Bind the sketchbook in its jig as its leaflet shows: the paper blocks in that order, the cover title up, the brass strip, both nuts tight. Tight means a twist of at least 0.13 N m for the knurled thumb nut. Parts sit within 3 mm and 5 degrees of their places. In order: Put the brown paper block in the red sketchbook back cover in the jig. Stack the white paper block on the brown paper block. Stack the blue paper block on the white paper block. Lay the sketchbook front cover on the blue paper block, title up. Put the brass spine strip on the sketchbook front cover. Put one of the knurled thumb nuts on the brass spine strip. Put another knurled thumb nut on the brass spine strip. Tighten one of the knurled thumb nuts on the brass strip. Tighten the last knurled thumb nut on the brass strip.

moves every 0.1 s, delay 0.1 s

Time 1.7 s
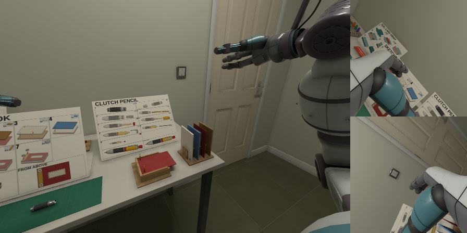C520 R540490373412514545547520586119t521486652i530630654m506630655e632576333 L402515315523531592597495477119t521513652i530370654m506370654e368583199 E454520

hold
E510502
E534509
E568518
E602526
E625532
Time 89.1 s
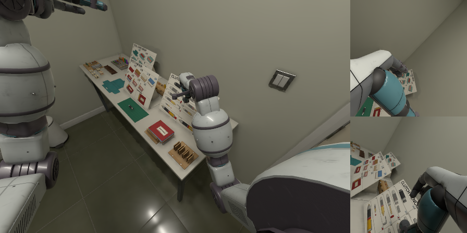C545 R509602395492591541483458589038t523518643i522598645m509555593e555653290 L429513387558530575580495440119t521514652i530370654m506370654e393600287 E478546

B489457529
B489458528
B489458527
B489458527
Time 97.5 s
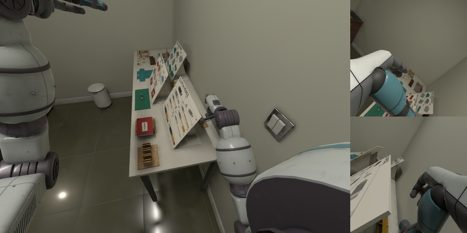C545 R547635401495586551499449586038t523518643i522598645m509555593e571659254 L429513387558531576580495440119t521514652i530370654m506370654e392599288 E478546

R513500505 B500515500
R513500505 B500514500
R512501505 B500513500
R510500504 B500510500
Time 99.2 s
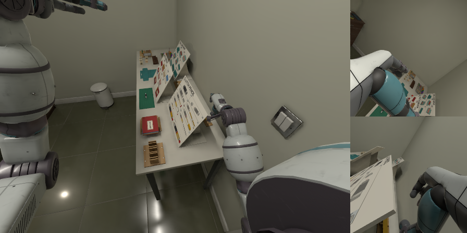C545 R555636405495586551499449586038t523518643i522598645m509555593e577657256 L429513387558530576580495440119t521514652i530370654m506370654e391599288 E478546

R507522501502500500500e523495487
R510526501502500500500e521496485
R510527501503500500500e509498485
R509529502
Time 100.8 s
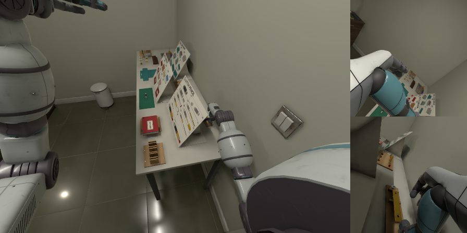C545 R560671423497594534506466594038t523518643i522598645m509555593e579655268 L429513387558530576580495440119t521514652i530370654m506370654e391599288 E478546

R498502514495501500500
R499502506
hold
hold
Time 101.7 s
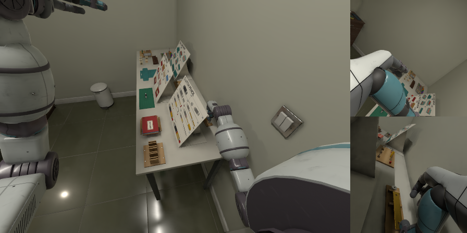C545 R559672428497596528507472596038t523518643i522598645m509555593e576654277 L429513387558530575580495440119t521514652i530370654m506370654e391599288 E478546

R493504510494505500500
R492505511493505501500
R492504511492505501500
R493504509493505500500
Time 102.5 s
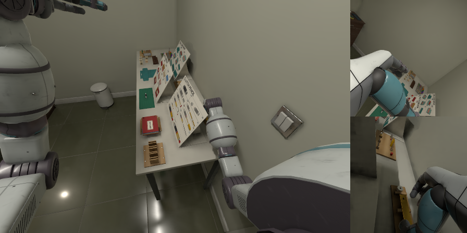C545 R554677434499599512519489597038t523518643i522598645m509555593e565651291 L429513387558530576580495440119t521514652i530370654m506370654e391599288 E478546

R499509501498502499500
R499507501498501498500
R499505501499501499500
hold
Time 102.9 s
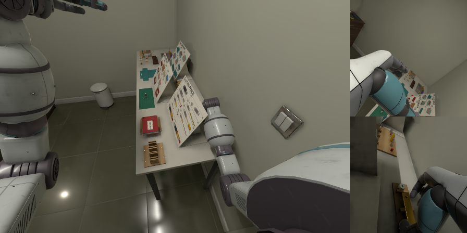C545 R554680434501600509522491597038t523518643i522598645m509555593e563650293 L429513387558530576580495440119t521514652i530370654m506370654e391599288 E478546

hold
R500502500
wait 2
Rt501504494i501497494
R500501500t502507490i502493490
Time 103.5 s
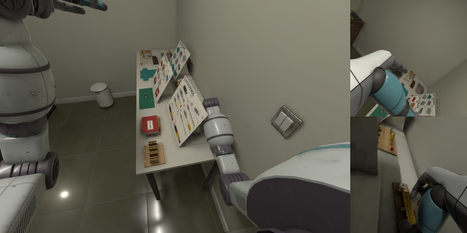C545 R554680435501600508522492597038t522518643i523598645m509555593e563650293 L429513387558530575580495440119t521514652i530370654m506370654e391600288 E478546

Rt501510491i502491491
R501499500502499501500t500506498i500499500
R501501500t500500501i500500501m500500499
R502502500502498501500t500496501i500498499m500500501
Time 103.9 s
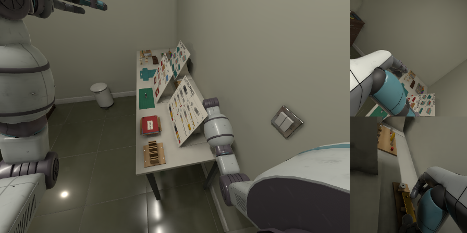C545 R554680434500600510522491597025t523527634i524591637m509555593e564651292 L429513387558530576580495440119t521514652i530370654m506370654e392599288 E478546

R501501500503498502500t501495501i501497497m500500501
R502502500503498502500m500500501
R501503500503499502500t500498501i500497499
R502501501503499502500t500502499m500500499
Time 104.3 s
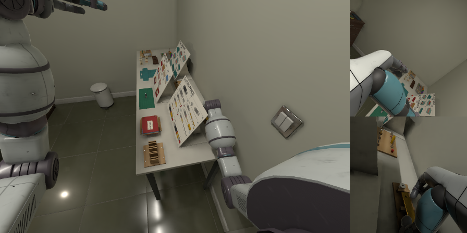C545 R554681435498599512520488597029t524523636i525589635m509555593e565651290 L429513387558530575580495440119t521514652i530370654m506370654e391599288 E478546

R501501500502499502500t500506498i501496499m500500496
R502501500502499501500t501509496i501494498
R501502500502499501500m500500496
R501502500501499501500t500506498i500494499m500500496
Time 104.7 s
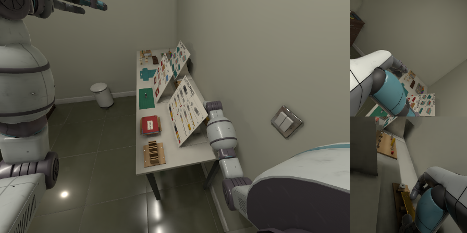C545 R555681435496599516519485597020t525529633i526583633m509555590e566652288 L429513387558530576580495440119t521514652i530370654m506370654e391599288 E478546

Rt500504499i500496500m500500496
Rt500501500i500499501m500500496
Ri500499501m500500496
Rt500501501i500499501m500500496
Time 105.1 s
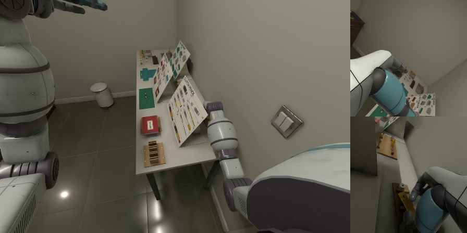C545 R555682435495599516518485597013t525533632i526579633m509555586e566652288 L429513387558530576580495440119t521514652i530370654m506370654e391599288 E478546

Ri500503501
Ri500498500m500500499
Rm500500501
R500500500t500502499i501496499
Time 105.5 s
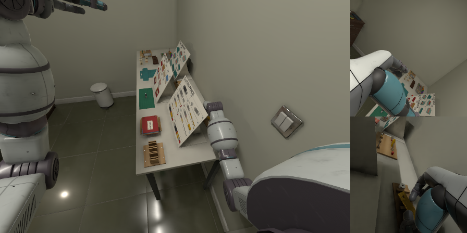C545 R555682435495599516518485597013t525534633i526580634m509555582e567652288 L429513387558530576580495440119t521514652i530370654m506370654e391599288 E478546

Ri500497500
R500499500t499502499
Rt500502500i500498500m500500499
Ri500498500
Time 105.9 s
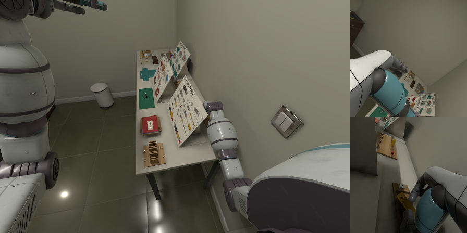C545 R555682435495599516518485597009t525536632i527576634m509555583e567652288 L429513387558530575580495440119t521514652i530370654m506370654e391599288 E478546

Rt500503500i500498500m500500498
R500499500i500498500
Rt500503500i500497500
Rt500503499
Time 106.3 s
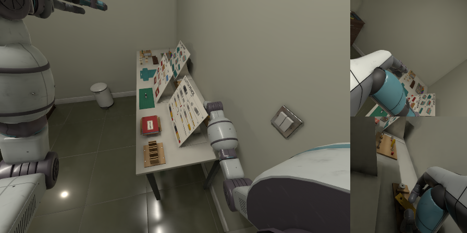C545 R555681435495598516518485597007t524537632i527575634m509555581e567652288 L429513387558530576580495440119t521514652i530370654m506370654e391599288 E478546

Rt500504499i500497499
Rt501505499i501496499m500501499
hold
Ri501495498m500501498
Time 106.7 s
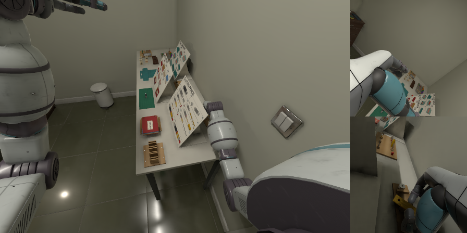C545 R555681435495598516518485597005t524539633i527573635m509555581e567652288 L429513387558530576580495440119t521514652i530370654m506370654e391599288 E478546

Rt500505499
R501499500
R501497500i501494497
R500493498502499501500
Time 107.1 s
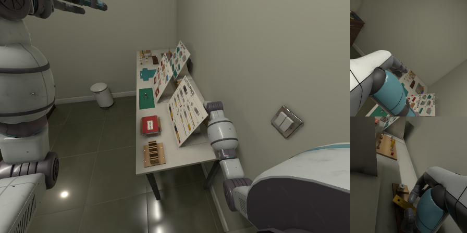C545 R555681435495599516518485597005t524539633i527573635m509556579e567652288 L429513387558530576580495440119t521514652i530370654m506370654e391599288 E478546

R499490496504498502500t501506498
R500490491507497502500
R501489487509496503500t501506497
R502491479511495502500
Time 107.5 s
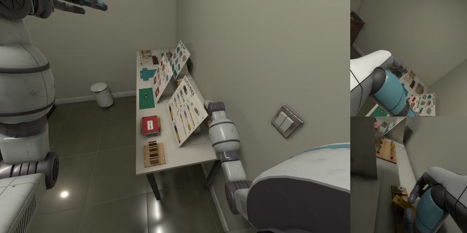C545 R555677434492597521516480597005t524539634i527573635m509556579e568653285 L429513387558530575580495440119t521514652i530370654m506370654e391599288 E478546

R503490473512495501500t501507497i501493497
R503492466512495499500
R504492461512496498500
R505492458512496498500
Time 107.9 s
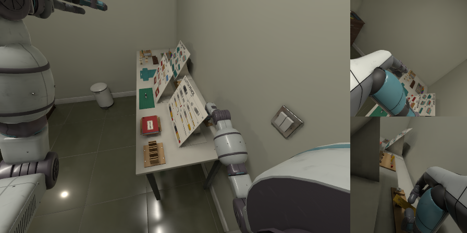C545 R555673424489593536510465593005t525539633i527573636m509556579e574656269 L429513387558530575580495440119t521514652i530370654m506370654e391599288 E478546

R505490459512496497500
R503484464510497496500e524496456
R501477470507498495500e524494468
R499465479504499494500e517495485
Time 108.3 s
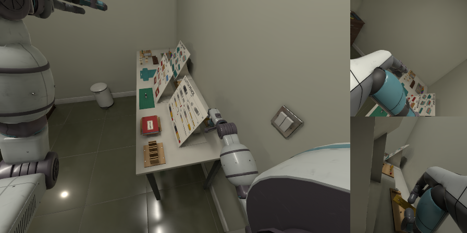C545 R557669409491587549504451587005t525539633i527573636m509556579e581657249 L429513387558530575580495440119t521514652i530370654m506370654e391599288 E478546

R497457487501500493500
R495449495500500493500
R494447501499500494500
R495447505497500495500
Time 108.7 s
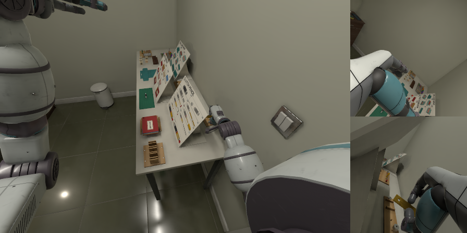C545 R557652403499585553498447585005t525539633i527573636m509556579e586656246 L429513387558530576580495440119t521514652i530370654m506370654e391599288 E478546

R495447508497500497500
R495446509497500497500
R494448508497500497500
R489449508496500497500
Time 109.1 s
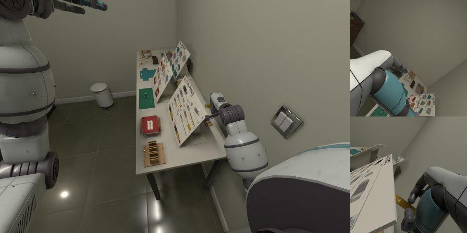C545 R554628405504587550495451587005t525539633i527573636m509556579e588653266 L429513387558530576580495440119t521514652i530370654m506370654e391599288 E478546

R483453509495499499500
R474459509494499500500
R466466509493498501500
R458476508493497502500
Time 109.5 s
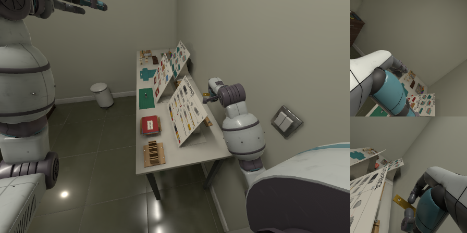C545 R548612408505589545494456589005t525539633i527573636m509556579e586650282 L429513387558530576580495440119t521514652i530370654m506370654e391599288 E478546

R453485508494497503500
R450495507494497504500
R449501507495496505500
R449508507495496504500
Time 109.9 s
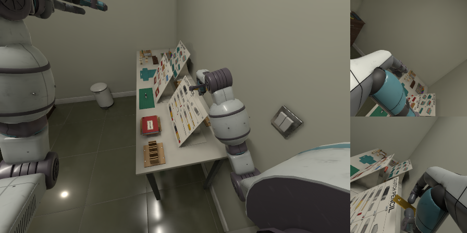C545 R530606410501593537492463593005t525539633i527573636m509556579e574646298 L429513387558531576580495440119t521514652i530370654m506370654e391600288 E478546

R451513506495496503500e473498512
R453519506494497501500
R455524506494497500500
R455528506494497500500
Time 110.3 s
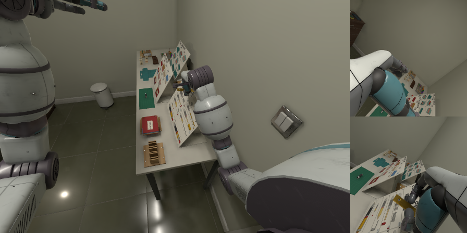C545 R508612412496596528488472595005t525539633i527573636m509556579e559645304 L429513387558531576580495440119t521514652i530370654m506370654e391599288 E478546

R456529505494497500500e478499504
R456530505494498499500e492494510
R457530506494498499500e494492513
R457530506494497499500e488493512
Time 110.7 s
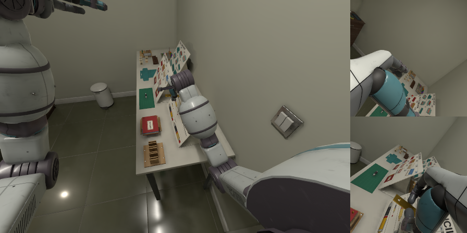C545 R492623414496598520485480597005t525539633i527573636m509556579e554644306 L429513387558530576580495440119t521514652i530370654m506370654e392599288 E478546

R457532505493497499500e491491514
R458532504494498499500e490491513
R461531504495498499500e493490514
R463534501495499500500e494493511
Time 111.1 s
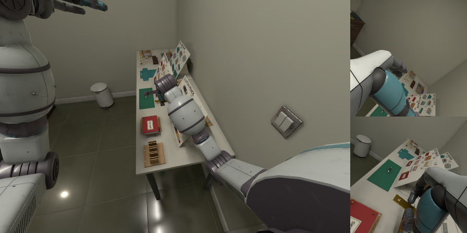C545 R473637416498599510481490598005t525539633i527573636m509556579e549640313 L429513387558530576580495440119t521514652i530370654m506370654e391599288 E478546

R467534501496499500500e491496507
R469534501496500500500e491495506
R470534500497500500500e494494508
R472533500497500500500e495493509
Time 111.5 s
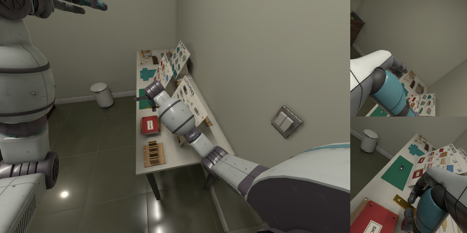C545 R461650416499600504480496598005t525539633i527573636m509556579e546638315 L429513387558530576580495440119t521514652i530370654m506370654e391599288 E478546

R475531499497500501500e497492510
R480523500498500501500e497493508
R487516500
R493509499
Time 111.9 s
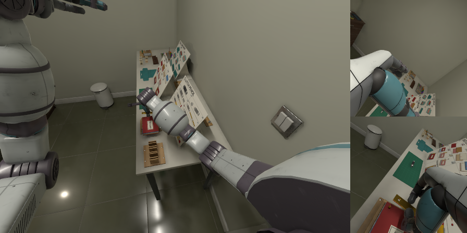C545 R451662416500600500480500598005t525539633i527573636m509556579e544635320 L429513387558530576580495440119t521514652i530370654m506370654e392599288 E478546

hold
R500499501500500500500
R501500500
hold
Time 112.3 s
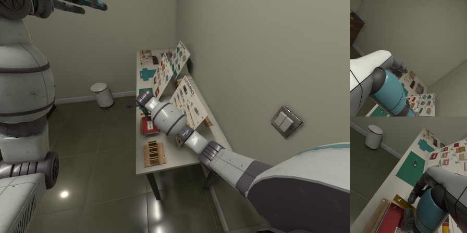C545 R449664416500600500480500598005t525539633i527573636m509556579e542635320 L429513387558530576580495440119t521514652i530370654m506370654e391599288 E478546

R501501500500499500500
R501505500500498498500
R502509500501496495500
R502512500501495494500
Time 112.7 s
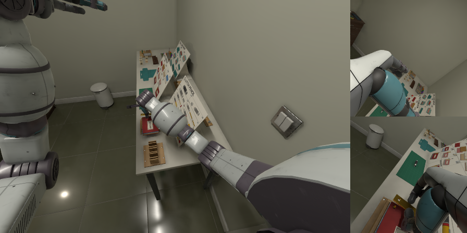C545 R449665415501600500479501598005t525539633i527573636m509556579e543635320 L429513387558530576580495440119t521514652i530370654m506370654e391599288 E478546

R502512500501495494500
R501510500
R500508500500499498500
R500507500
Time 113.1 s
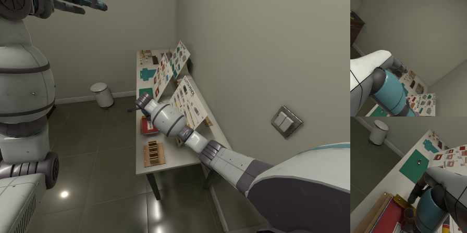C545 R450669416508600501473501596005t525539633i527573636m509556579e543634320 L429513387558530576580495440119t521514652i530370654m506370654e391599288 E478546

hold
hold
R500504500
hold
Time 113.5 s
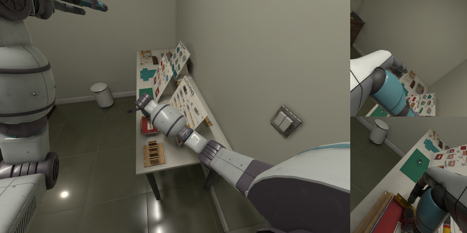C545 R450670416509600501473501596005t525540633i527573636m509556579e543634321 L429514388558531575580495440119t521514652i530370654m506370654e391600288 E478546

hold
R501503499502500500500
R501502499505500501500i501492496
R501502499506500501500
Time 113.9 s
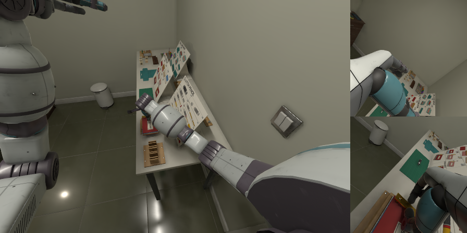C545 R450670416508600504473498596005t525540633i527573636m509556579e544635320 L429513387558530575580495440119t521514652i530370654m506370654e392600288 E478546

R501501499506499501500
R501502499505499501500
R501502499504499501500
R501502499502499500500
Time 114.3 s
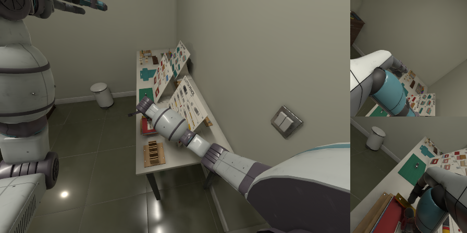C545 R450670416506599510472492596004t525540633i527573636m509556579e546636318 L429513387558530575580495440119t521514652i530370654m506370654e391600288 E478546

hold
R500502499500498500500
hold
Rt500505499
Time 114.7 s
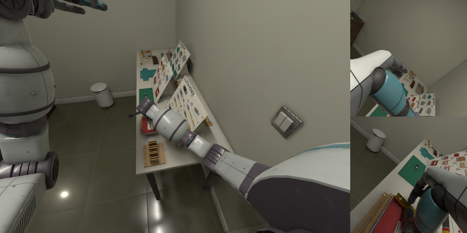C545 R450670416506599512470490595004t525540633i527573636m509556579e547637317 L429513387558530576580495440119t521514652i530370654m506370654e391599288 E478546

R501503499500499499500t499502500i501495497m500500501
Rm500499503
R500504499499500500500m500499504
hold
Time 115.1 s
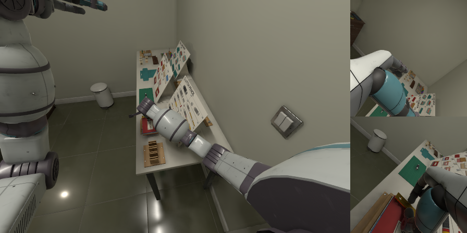C545 R450670416506599512469490595004t525540633i527574635m509555581e548637318 L429513387558530576580495440119t521514652i530370654m506370654e391600288 E478546

R500504499500501500500m500500503
hold
hold
R500503500
